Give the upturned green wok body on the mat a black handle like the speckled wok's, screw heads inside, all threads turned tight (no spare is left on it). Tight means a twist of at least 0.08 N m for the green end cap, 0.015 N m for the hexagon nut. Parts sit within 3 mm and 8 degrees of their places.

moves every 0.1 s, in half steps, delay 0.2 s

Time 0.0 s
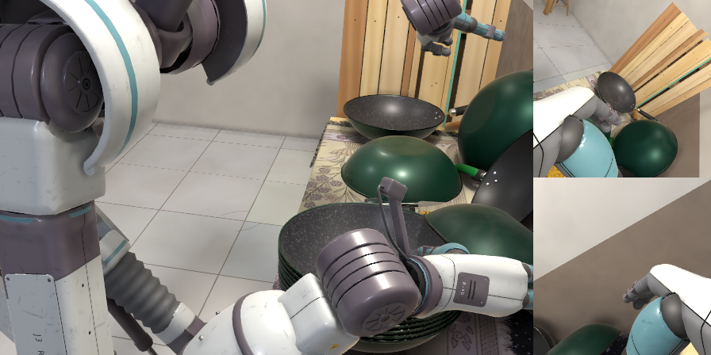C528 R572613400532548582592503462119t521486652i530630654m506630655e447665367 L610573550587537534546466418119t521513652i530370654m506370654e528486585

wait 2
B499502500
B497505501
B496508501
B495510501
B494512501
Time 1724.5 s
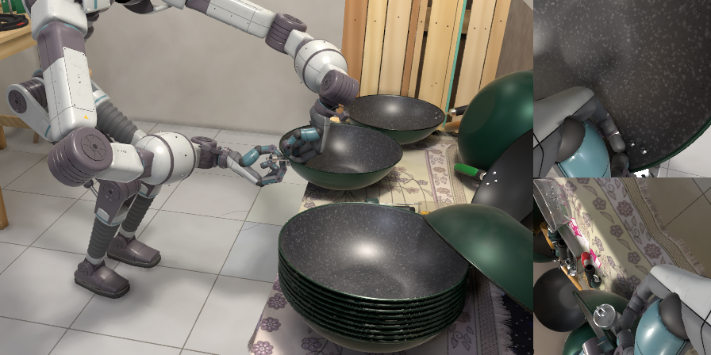C528 R517678623591458505541585466000t523546633i527569636m509555579e394645551 L518678624414546479467417456000t524455634i527431635m509445581e520615732

R498498498526488507500
hold
hold
R500500500500498500500t502506498i501494497
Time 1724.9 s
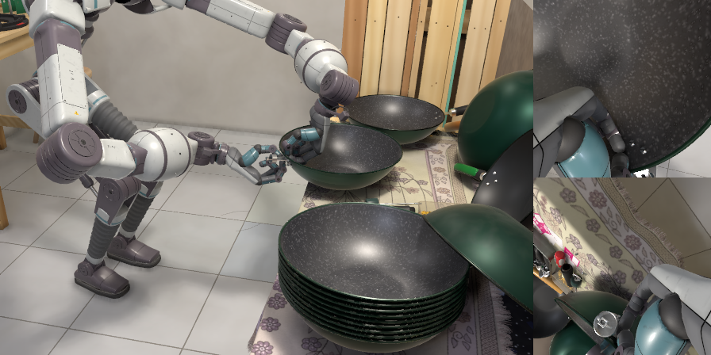C528 R517678623592460505540590482000t522547633i527569636m509556579e390641547 L518678624414546479467417456000t524455634i527431635m509445581e520615732

Rt501502499i500498499
Rt500499500i500501500
hold
Rt500498500i500501500
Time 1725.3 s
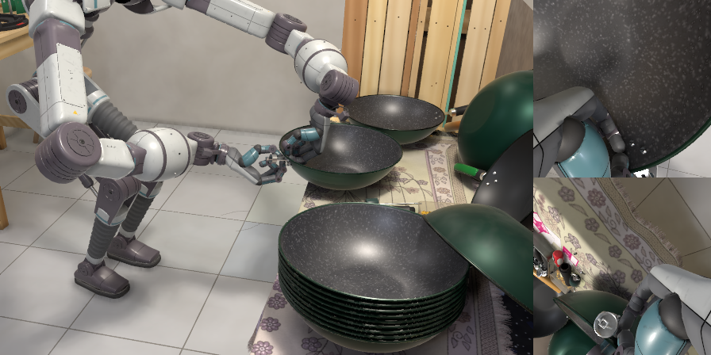C528 R517678623592460505540590482000t522547633i527570636m509556579e390641547 L518678624414546479467417456000t524455634i527431635m509445581e520615732

Rt500498500i500502500
Rt501497500i500504500m500499506
Rt501498500m500500507
Rt501499500m500500507
Rt501500500i500500499m500500507
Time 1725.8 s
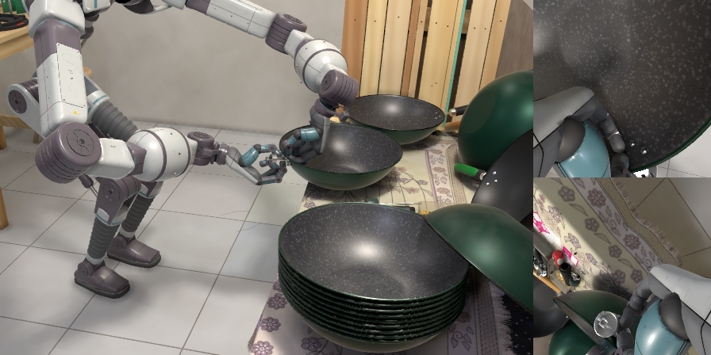C528 R517678623592460505540590482000t523544633i527573636m509555583e390641547 L518678624414546479467417456000t524455634i527431635m509445581e520615732

R500500500498502500500m500499506
R500500498487506496500m500499505
R500502498476510495500m500499503
R500504500472514493500
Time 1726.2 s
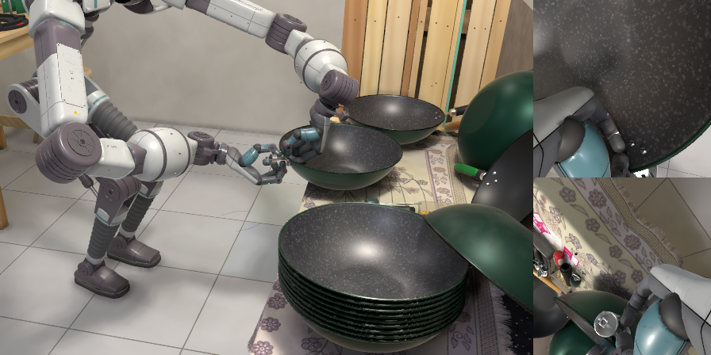C528 R516678622591459505541588475000t524543633i527573635m509555591e391642548 L518678624414546479466417456000t524455634i527431635m509445581e520615732

R500502502472514491500e521520524
R500502500472514491500
R502500500474514491500
R500502500474514491500
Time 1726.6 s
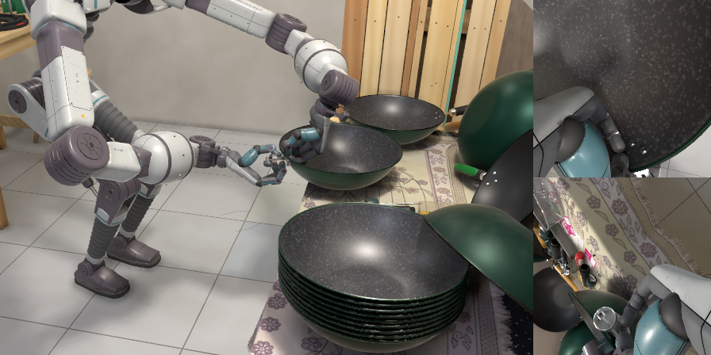C528 R516678622590456506542579456000t524543633i527573635m509554592e394645552 L518678624414546479466417456000t524455634i527431635m509445581e520615732

R502500500472514491500
R502502500472514493500
R502502502474514493500
R502500500472514491500e523516524
